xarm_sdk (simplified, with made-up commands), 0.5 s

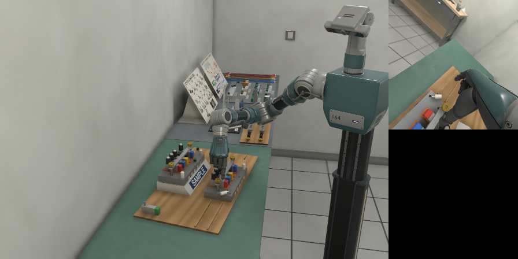R 368 -368 151, -1 0 -100, 81 59 -1, 69, tips 15 -11 123, 15 103 124, 6 44 74, -10 40 66, -21 39 60. Base. Camera 1581 572 959, -69 -62 -38, -67 74 -1
arm.set_servo_cartesian([367.7, -368.1, 150.7, -179.3, -0.2, 126.3])
arm.set_gripper_position(610)
arm.move_thumb(14.8, -10.7, 123.4)
arm.move_index(15.3, 102.6, 124.5)
arm.move_middle(6.0, 43.7, 74.4)
arm.move_ring(-9.8, 40.3, 66.0)
arm.move_little(-21.0, 38.7, 60.0)
base.move(0.0, 0.0, 0.0)

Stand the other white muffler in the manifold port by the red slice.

arm.set_servo_cartesian([389.5, -360.4, 143.5, -164.3, -7.1, 128.0])
arm.set_gripper_position(287)
arm.move_thumb(15.0, 14.0, 124.5)
arm.move_index(15.0, 75.1, 125.3)
arm.move_middle(5.9, 43.6, 74.2)
arm.move_ring(-9.9, 40.7, 65.2)
arm.move_little(-20.6, 38.7, 60.0)
